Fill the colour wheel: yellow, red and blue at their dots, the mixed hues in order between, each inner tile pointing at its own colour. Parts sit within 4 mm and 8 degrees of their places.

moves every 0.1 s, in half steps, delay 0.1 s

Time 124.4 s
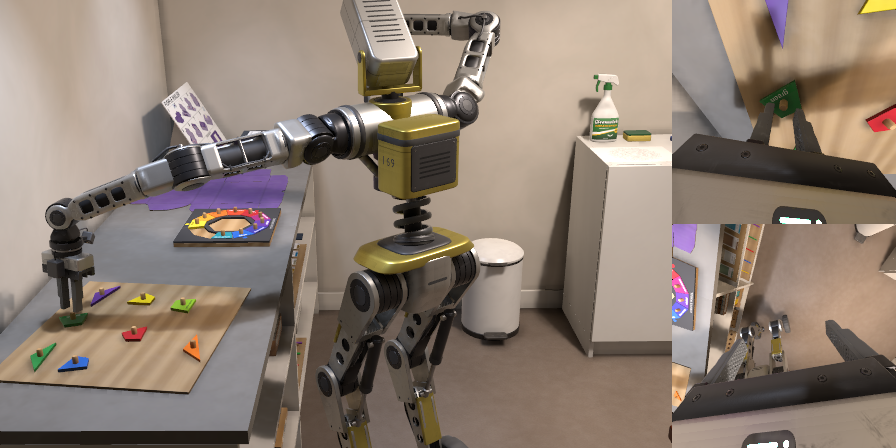C520 R528606817500600500583500556110e597556795 L343683636495599491588500453028e414605643

L498510500
L498520502
L500522502
L500518500
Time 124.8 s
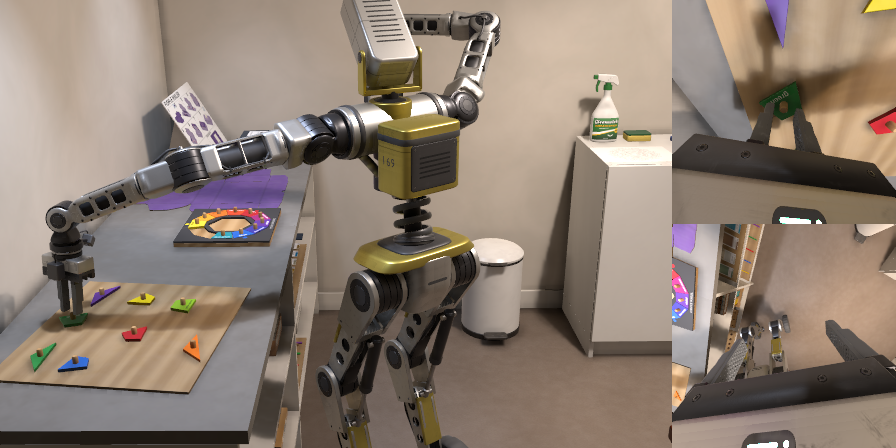C520 R528606817500600500583500556110e597556795 L343685636495599491588500453028e414607644

L500512500
L500506500500500500472
hold
hold
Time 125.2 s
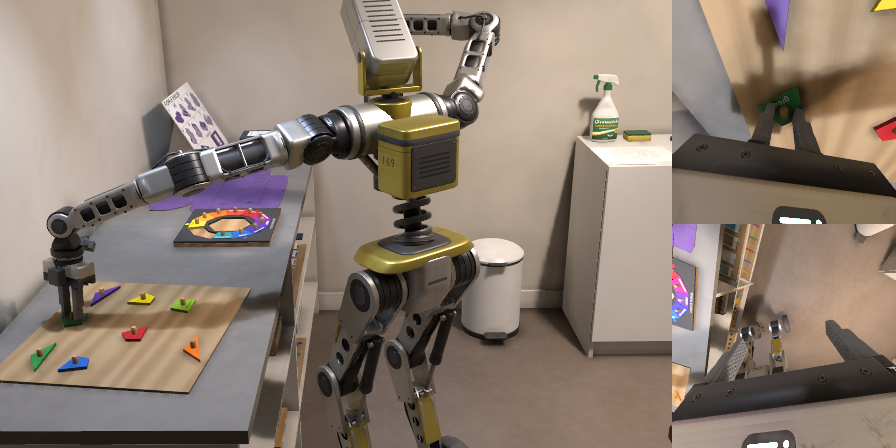C520 R528606817500600500583500556110e597556795 L343688636495599491588500453011e414609645

hold
L500498500
L500482500
L500464502500498500500
L503454506500494500500
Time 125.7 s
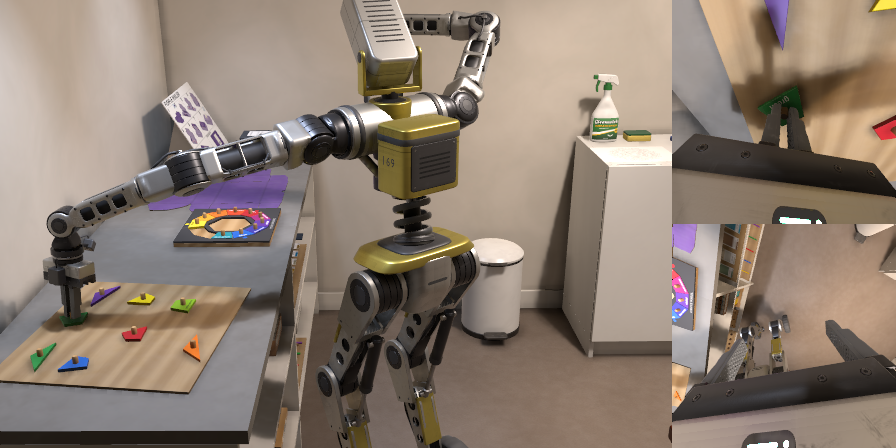C520 R528606817500600500583500556110e597556795 L343686636495599491588500453011e414608644

L507458515500488500500
L517468532500476500500
L527480555500464500500
L537490578500454500500
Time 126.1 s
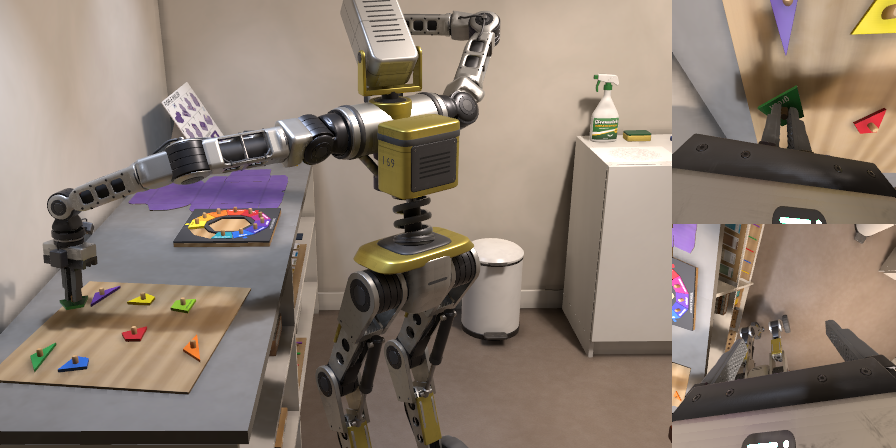C520 R528606817500600500583500556110e597556795 L345677640496599490593500463011e415600641

L543498596500446498500
L549500607500442498500
L552500611500442500500
L552500611500442500500
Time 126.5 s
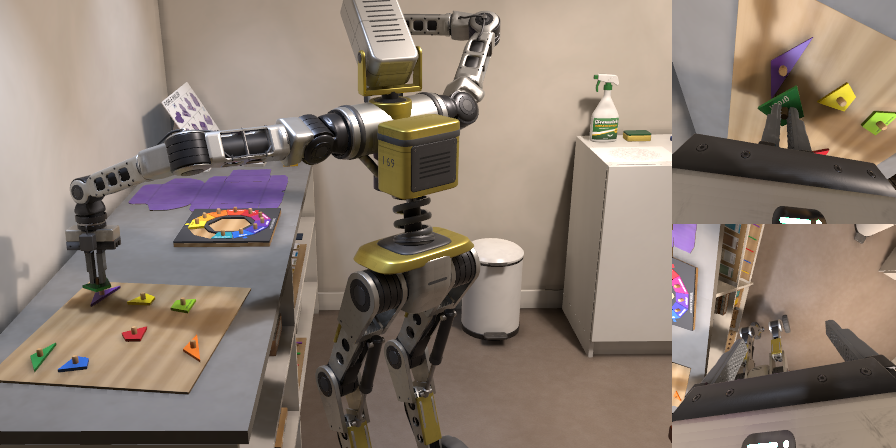C520 R528606817500600500583500556110e597555795 L353676657500599489600500496011e416596640

L552500611502442500500
L550500613502440500500
L550500613500440500500
L552500611500442500500
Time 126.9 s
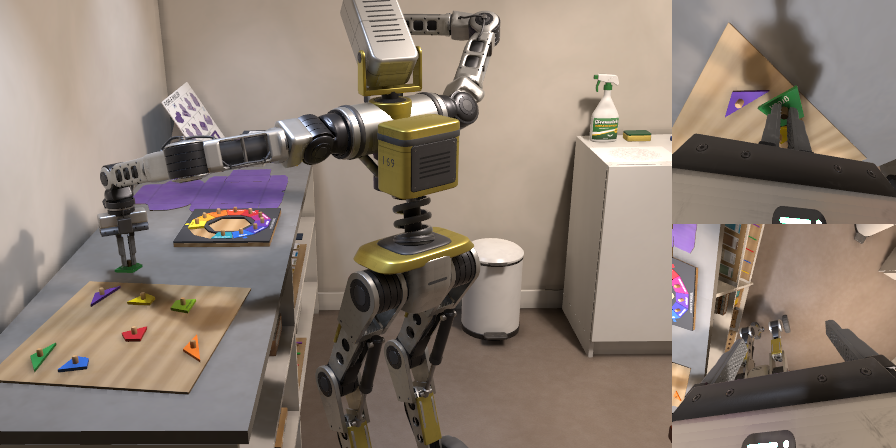C520 R528606817500600500583500556110e597555795 L365676682504599490592500538011e414602643

L552500611500442500500e484550545
L552500613500442500500e483550557
L550500613500442500500
L550502611500442498500
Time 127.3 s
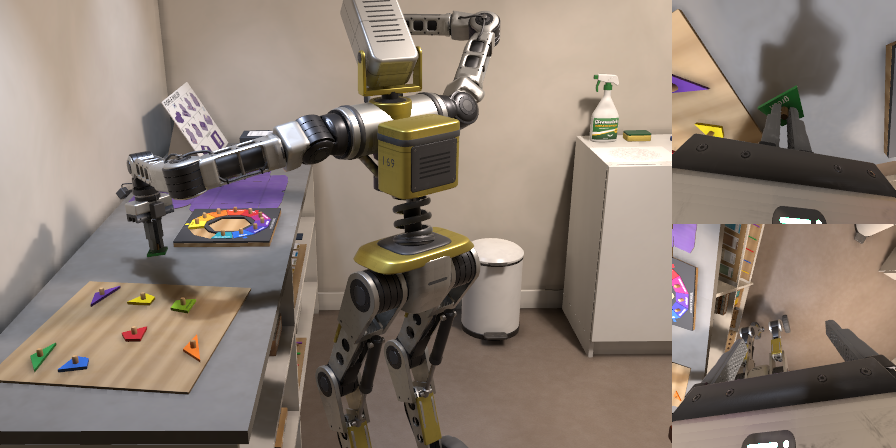C520 R528606817500600500583500556110e597556795 L378676710508599493563500578011e411614653

L552500613502442498500
L552500613500442500500
L550500611500442500500
L545502602500444500500
